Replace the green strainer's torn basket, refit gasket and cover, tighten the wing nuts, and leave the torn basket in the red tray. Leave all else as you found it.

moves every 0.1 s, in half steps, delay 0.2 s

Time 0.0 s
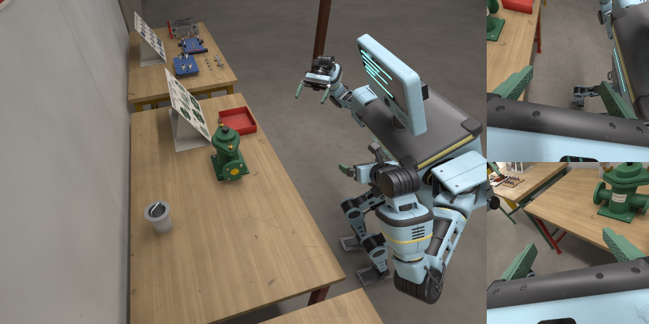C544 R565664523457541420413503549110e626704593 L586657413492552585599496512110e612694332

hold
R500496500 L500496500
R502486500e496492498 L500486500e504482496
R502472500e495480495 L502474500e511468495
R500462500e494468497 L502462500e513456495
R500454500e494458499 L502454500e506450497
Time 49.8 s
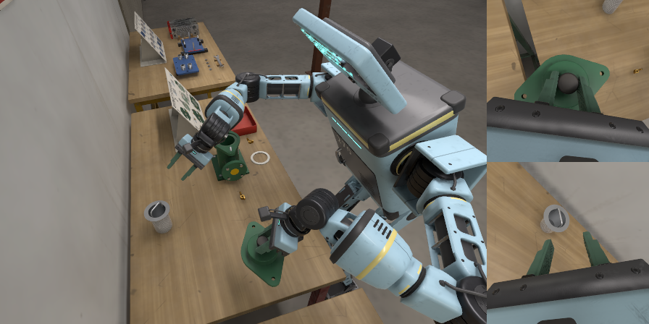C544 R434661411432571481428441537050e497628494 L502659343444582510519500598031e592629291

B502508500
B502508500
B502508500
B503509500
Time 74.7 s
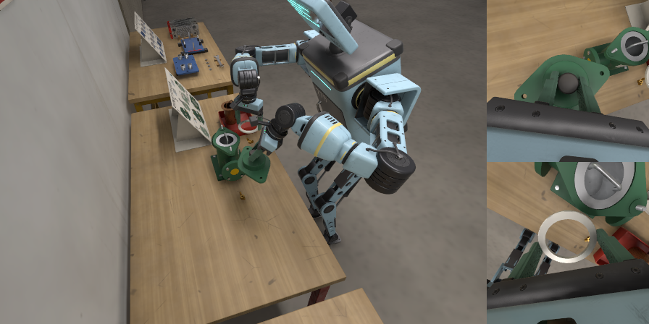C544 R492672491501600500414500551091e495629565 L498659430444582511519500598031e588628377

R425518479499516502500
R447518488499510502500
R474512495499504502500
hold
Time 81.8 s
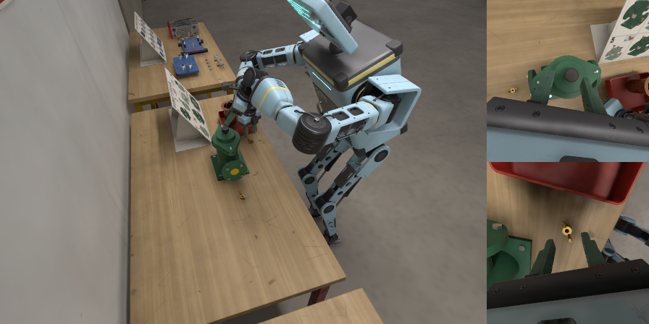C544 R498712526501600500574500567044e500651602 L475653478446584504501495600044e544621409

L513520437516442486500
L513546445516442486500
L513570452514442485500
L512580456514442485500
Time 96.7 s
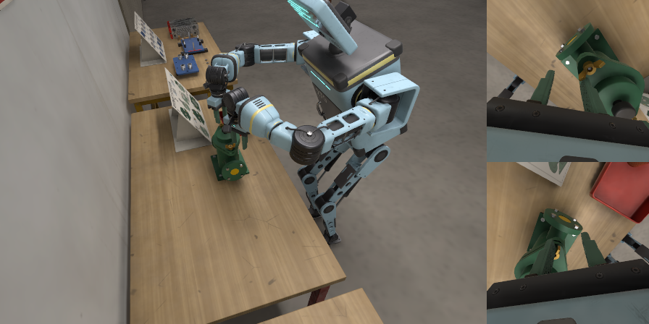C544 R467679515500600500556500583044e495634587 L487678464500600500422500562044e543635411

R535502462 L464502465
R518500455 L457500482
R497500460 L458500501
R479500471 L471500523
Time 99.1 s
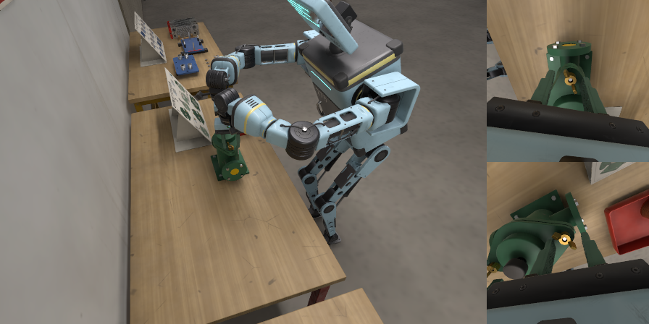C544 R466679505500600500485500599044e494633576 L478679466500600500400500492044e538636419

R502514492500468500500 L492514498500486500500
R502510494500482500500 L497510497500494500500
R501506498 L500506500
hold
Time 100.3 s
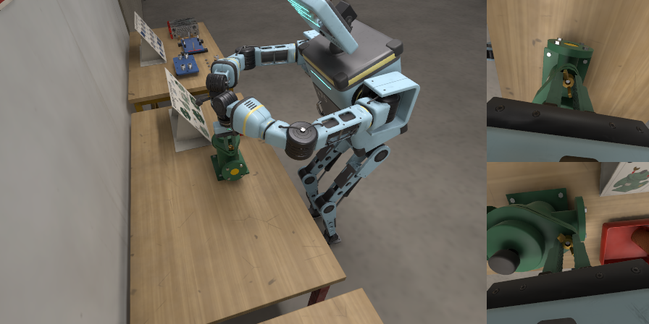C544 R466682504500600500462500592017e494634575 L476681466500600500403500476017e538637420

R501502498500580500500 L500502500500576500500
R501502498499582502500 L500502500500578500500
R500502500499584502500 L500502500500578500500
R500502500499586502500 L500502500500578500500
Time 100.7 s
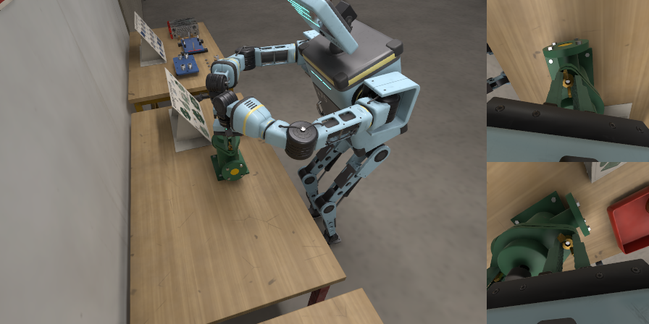C544 R466682504500600500513500599017e494634575 L476681466500600500403500525017e538636420

R500502500500584500500 L500502500501578498500
R500502500500584500500 L500502500501580498500
R500502500500584500500 L500502500500580500500
R500502500500582500500e500496500 L500502500500578500500
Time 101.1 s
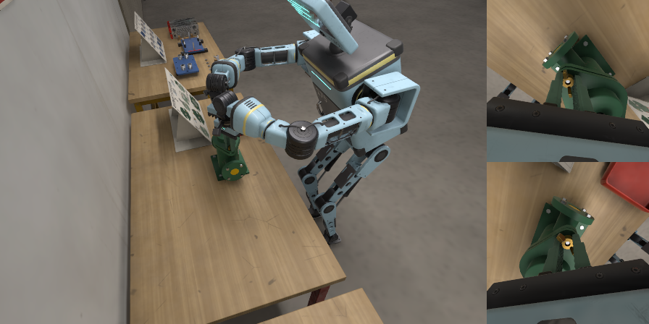C544 R466682504500600500568500573018e494635575 L476681466500600500432500574018e538636420

R500502500500574500500 L500502500500570500500
R500502500500560500500 L500502500500558500500
R502502501500538500500 L500502500500540500500
R500502500
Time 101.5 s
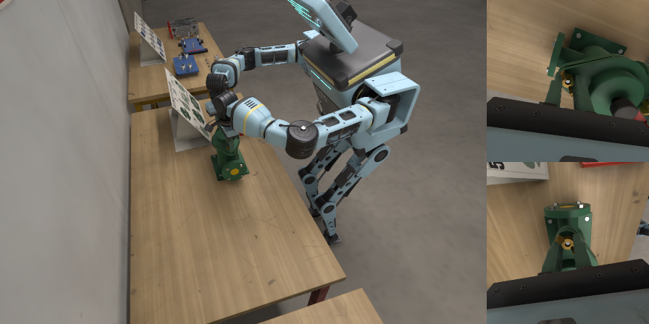C544 R466682504500600499594500534021e494635575 L476681466500600500470500595019e538635420

hold
hold
L500502500499518498500
L500502500499528498500
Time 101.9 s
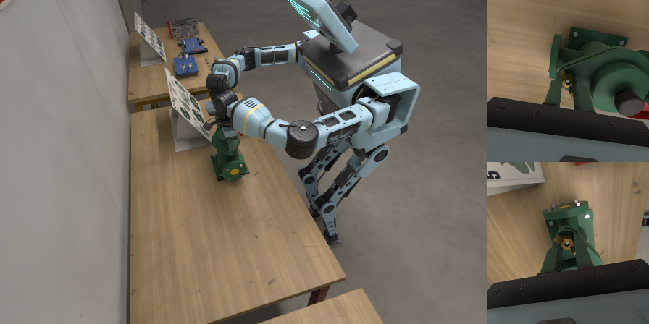C544 R466682504500600499595501530021e494635575 L476681466500600500477500597019e538635419

L500502500500524500500
hold
hold
L499502502498508499500
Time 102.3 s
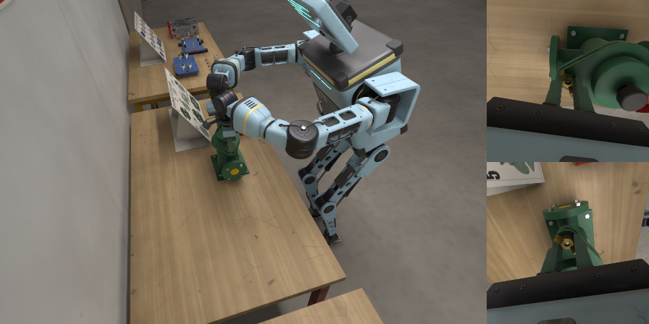C544 R466682504500600499595501530021e494635575 L476681466500600500489500599018e538635419

L499502502498512499500
L500502500500514500500
L500502500500516500500
L500502500500514500500
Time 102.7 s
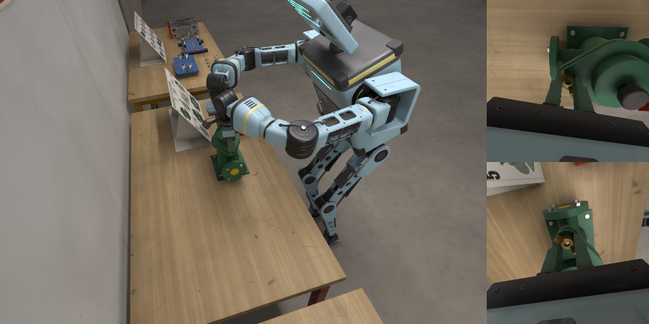C544 R466682504500600499595501530021e494635575 L476681466500600500493500600018e538635420

L500502500500514500500
hold
hold
L499502502500528500500
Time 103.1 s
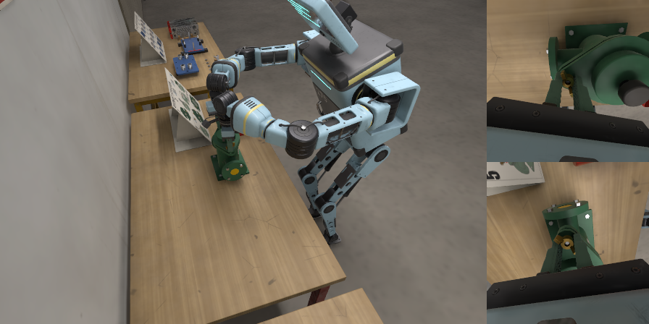C544 R466682504500600499595501530021e494635575 L476681466500600500499500600018e538635419

L499502502500548500500
L500502500500538500500
hold
hold
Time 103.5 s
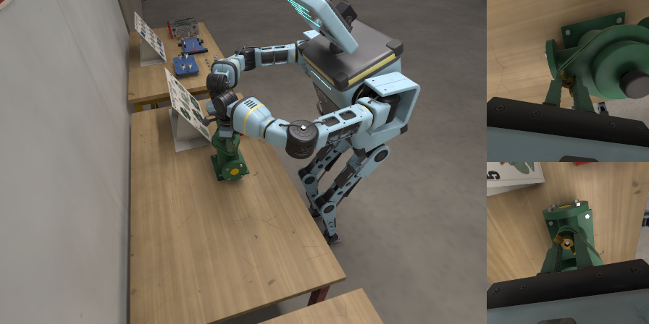C544 R466682504500600499595501530021e494635575 L476681466500600500517500599019e538635419

R500502500501510498523 L499502502498512499525
hold
hold
R500502500500506500500
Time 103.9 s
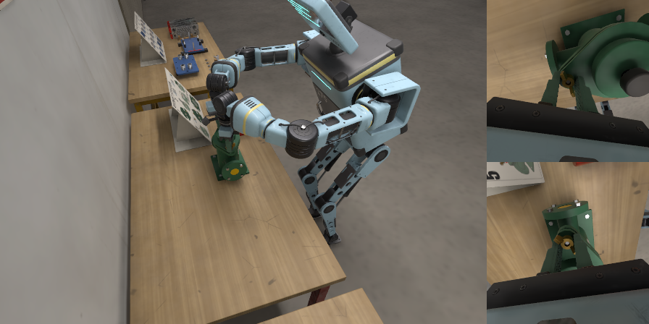C544 R466682504500600500596500529035e494635575 L476681466500600500520500598040e537635420

R500498500 L500498500
R500478500 L502476501
R500452500500500500540 L500448500500500500540
R501426504501494502540 L504420495501498502540
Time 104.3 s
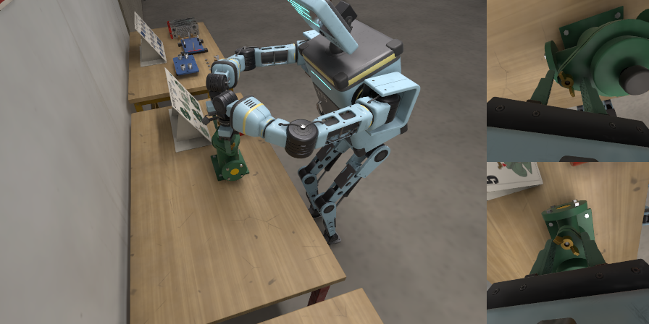C544 R466681504500600500597500526044e494634575 L476680466500600500523500597044e537634420

R503418513503488505540 L511410489500494506540
R507440527508476510538e501450519 L531430471501488519540
R510474538511462513500e503458536 L550462454500482529533e558480408
R513490543513454514500e502474544 L563482438501476534500e579488395
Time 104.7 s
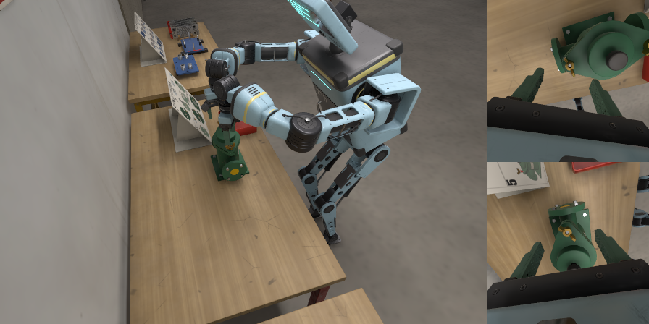C544 R466666507496600502593503536100e494625577 L479663463493600500518501598091e541626414

R512490549514450516500 L568488434502472538500
R512490553516448519500 L569494436504474538500
R512488553516446519500 L564492441503476536500
R513488551516446517500 L552492454502480530500
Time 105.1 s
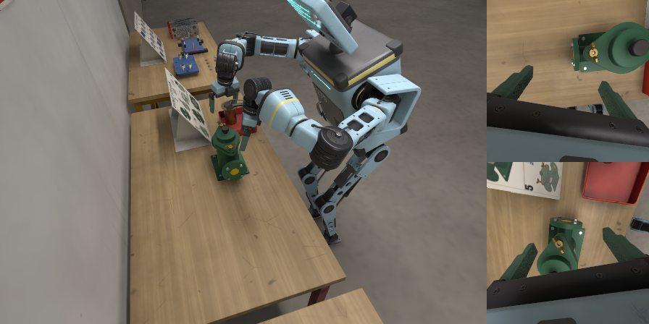C544 R469663518481598508573509568110e496620588 L494660450465594497498502600110e560626392

R513488551516446519500 L536496468501486521500
R513488551516446519500 L520498481501492511500
R513488551516446517500
R511488544514452516500
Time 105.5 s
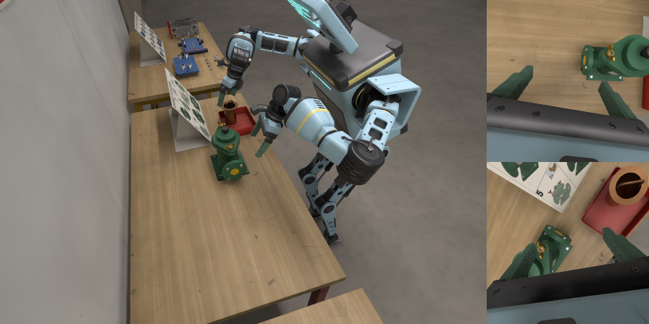C544 R472661529463593507538508592110e498619601 L502658442450586494487500599110e572628383

R510490538511458513500
R509494527510468509500
R505496518507480506500
R504498509503490503500
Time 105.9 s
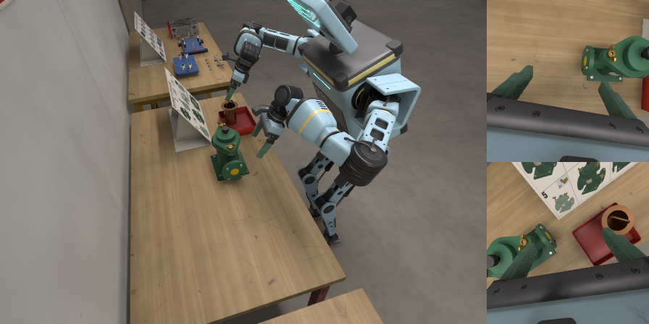C544 R475658537452588502506501600110e503618613 L502658442450587494487500599110e573628383

R501498504501496502500
R500500500
hold
hold
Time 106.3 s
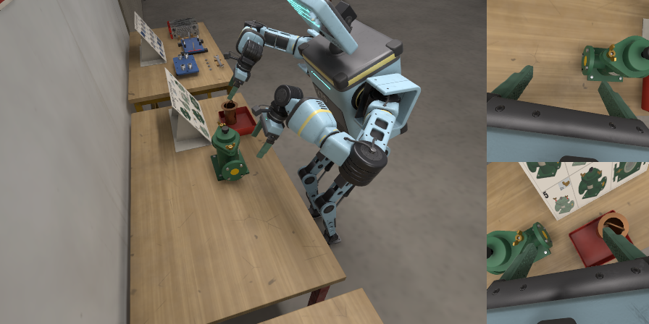C544 R475658538450586501501500600110e504619615 L502658442450587494487500599110e573628383

hold
hold
hold
hold
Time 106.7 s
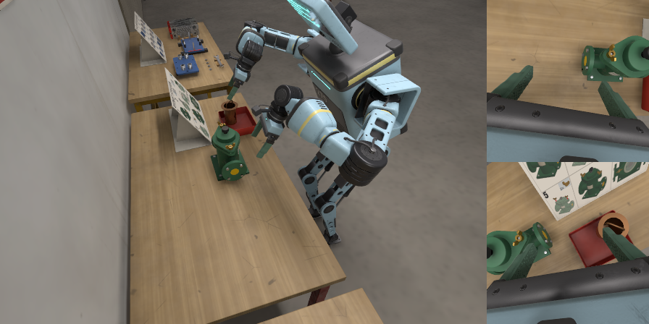C544 R475658538450587501501500600110e504619614 L502658442450587494487500599110e573628383

hold
hold
hold
hold
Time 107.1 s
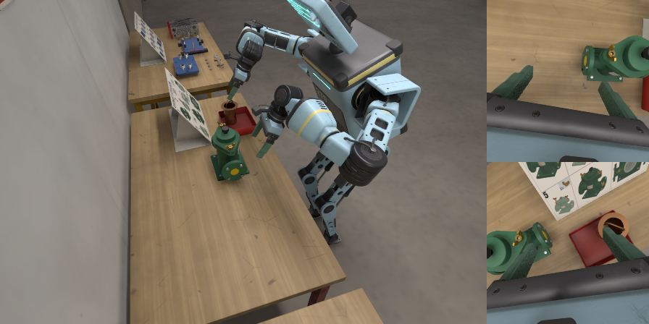C544 R475658538450587501501500600110e504619614 L502658442450587494487500599110e573628383

done
